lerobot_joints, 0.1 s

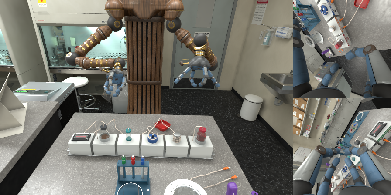R joints 62 59 -114 133 -17 -79 -85, 688 -167 342, 94 -1 -34, -32 26 -91, 31, tips 0 -25 179, 25 0 179, 0 25 178, -25 0 179. L joints 68 49 -68 126 46 -104 51, 660 344 377, 47 -3 -88, -84 -31 -44, 35, tips 0 27 163, 146 0 158, 0 -27 163, -146 0 157. Torso joints 491. Base. Camera 1642 53 812, -88 -2 -47, -3 100 2
{"right_j1.pos": 61.8, "right_j2.pos": 59.0, "right_j3.pos": -114.0, "right_j4.pos": 132.7, "right_j5.pos": -16.8, "right_j6.pos": -79.1, "right_j7.pos": -85.0, "right_grip.pos": 16, "right_thumb_x.pos": 0.0, "right_thumb_y.pos": -25.3, "right_thumb_z.pos": 179.0, "right_index_x.pos": 24.5, "right_index_y.pos": 0.1, "right_index_z.pos": 178.8, "right_middle_x.pos": 0.3, "right_middle_y.pos": 25.3, "right_middle_z.pos": 178.5, "right_ring_x.pos": -25.1, "right_ring_y.pos": 0.2, "right_ring_z.pos": 179.1, "left_j1.pos": 68.0, "left_j2.pos": 49.0, "left_j3.pos": -68.3, "left_j4.pos": 125.8, "left_j5.pos": 46.0, "left_j6.pos": -103.6, "left_j7.pos": 50.7, "left_grip.pos": 18, "left_thumb_x.pos": 0.0, "left_thumb_y.pos": 27.2, "left_thumb_z.pos": 163.2, "left_index_x.pos": 145.7, "left_index_y.pos": 0.0, "left_index_z.pos": 157.6, "left_middle_x.pos": 0.2, "left_middle_y.pos": -27.1, "left_middle_z.pos": 162.9, "left_ring_x.pos": -146.2, "left_ring_y.pos": 0.0, "left_ring_z.pos": 157.5, "t1.pos": 491.1, "forward.pos": 0.0, "left.pos": 0.0, "turn_left.pos": 0.0}

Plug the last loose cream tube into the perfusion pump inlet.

{"right_j1.pos": 61.5, "right_j2.pos": 59.0, "right_j3.pos": -113.8, "right_j4.pos": 132.3, "right_j5.pos": -16.6, "right_j6.pos": -79.1, "right_j7.pos": -85.1, "right_grip.pos": 16, "right_thumb_x.pos": 0.0, "right_thumb_y.pos": -24.9, "right_thumb_z.pos": 178.6, "right_index_x.pos": 24.7, "right_index_y.pos": 0.0, "right_index_z.pos": 178.8, "right_middle_x.pos": 0.3, "right_middle_y.pos": 25.2, "right_middle_z.pos": 178.5, "right_ring_x.pos": -24.9, "right_ring_y.pos": 0.2, "right_ring_z.pos": 179.2, "left_j1.pos": 67.9, "left_j2.pos": 49.0, "left_j3.pos": -68.2, "left_j4.pos": 125.4, "left_j5.pos": 46.1, "left_j6.pos": -103.4, "left_j7.pos": 50.4, "left_grip.pos": 18, "left_thumb_x.pos": 0.0, "left_thumb_y.pos": 27.2, "left_thumb_z.pos": 163.2, "left_index_x.pos": 145.8, "left_index_y.pos": 0.0, "left_index_z.pos": 157.5, "left_middle_x.pos": 0.1, "left_middle_y.pos": -27.7, "left_middle_z.pos": 162.3, "left_ring_x.pos": -146.2, "left_ring_y.pos": 0.0, "left_ring_z.pos": 157.6, "t1.pos": 491.1, "forward.pos": 29.1, "left.pos": 23.5, "turn_left.pos": 0.1}
